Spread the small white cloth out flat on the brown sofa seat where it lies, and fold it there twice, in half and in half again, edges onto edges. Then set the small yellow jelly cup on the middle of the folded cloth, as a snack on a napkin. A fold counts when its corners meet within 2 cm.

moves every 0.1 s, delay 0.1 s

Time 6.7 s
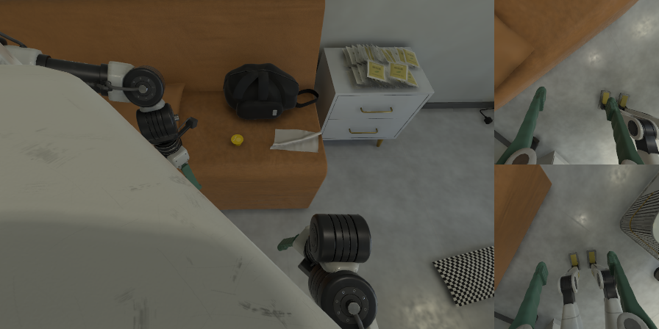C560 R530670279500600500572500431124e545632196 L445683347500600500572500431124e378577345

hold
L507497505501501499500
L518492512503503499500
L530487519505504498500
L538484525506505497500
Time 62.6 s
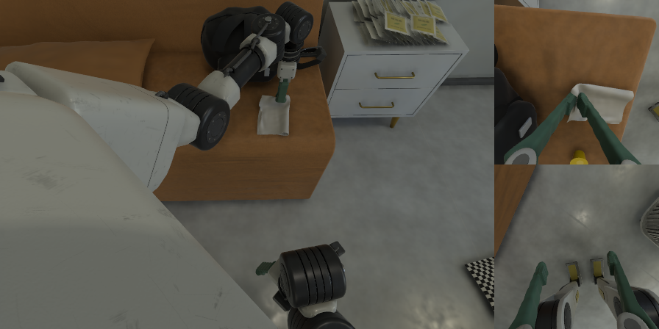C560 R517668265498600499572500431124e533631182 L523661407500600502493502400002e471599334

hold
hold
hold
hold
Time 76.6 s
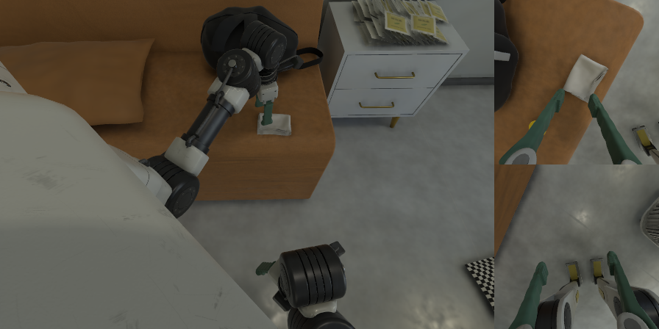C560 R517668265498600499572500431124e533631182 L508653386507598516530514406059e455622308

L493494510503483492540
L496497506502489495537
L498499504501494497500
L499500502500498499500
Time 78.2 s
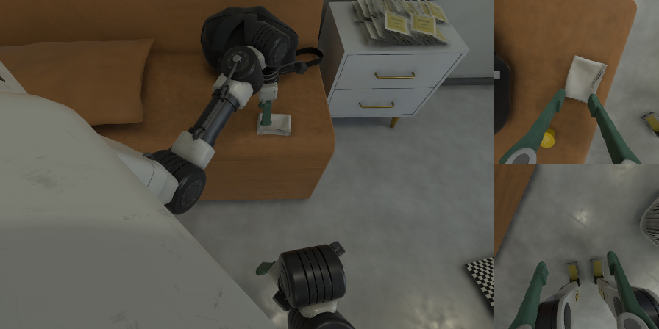C560 R517668265498600499572500431124e533631182 L510658387503599510503510401042e459620311

L502517498495504502500
L502518499496501501500
L501516499496500500500
L499509495498497500500
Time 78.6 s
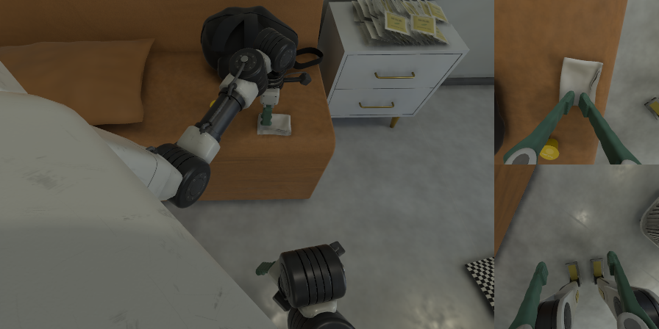C560 R517668265498600499572500431124e533631182 L511665387499600504492503400010e461618313

L498503492499495500500
L498501490500494500500
L499499491501494500500
L499490494504497500500
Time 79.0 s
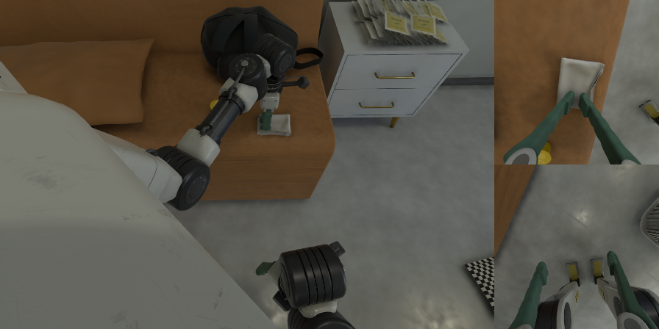C560 R517668265498600499572500431124e533631182 L510667384499600501499501400010e460619312

L499481498508498499540
L499476503508493497500
L497476506506487495540
L495479510504482492540
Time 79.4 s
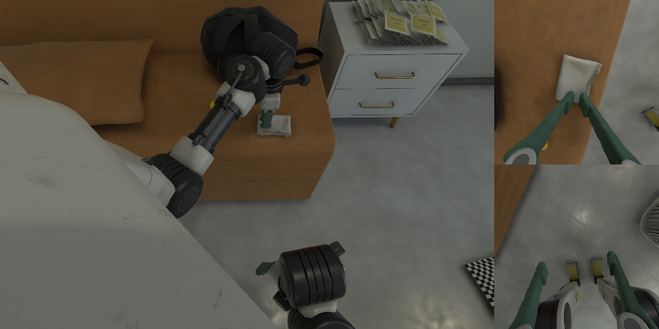C560 R517668265498600499572500431124e533631182 L510660383501599511506511401011e457621309

L493484512503478490540
L493488513503476490540
L493492513503477490540
L494495511502482492540
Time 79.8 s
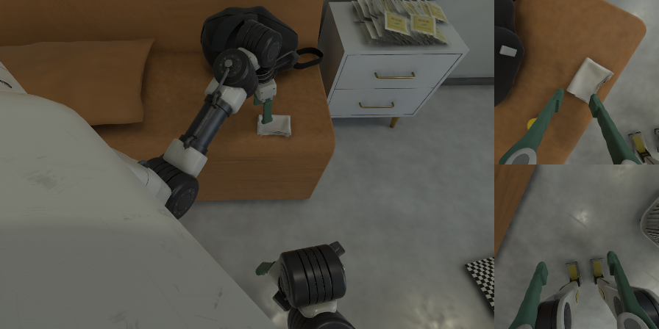C560 R517668265498600499572500431124e533631182 L507653387510598518538513408062e454623307

L496496507502487495540
L497498504501493498533
hold
hold
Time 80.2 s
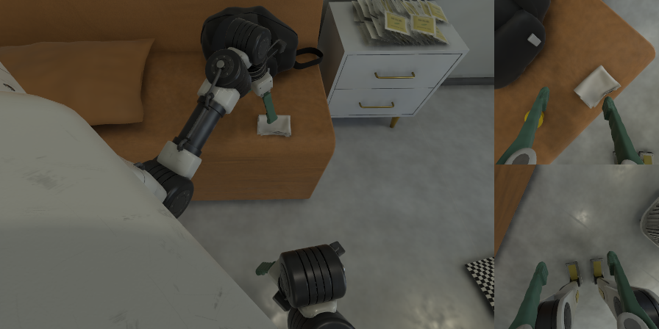C560 R517668265498600499572500431124e533631182 L505651391514596523557511418120e452623307

hold
L488502503499493499461
L473504508498484498500
L461506512497476498500
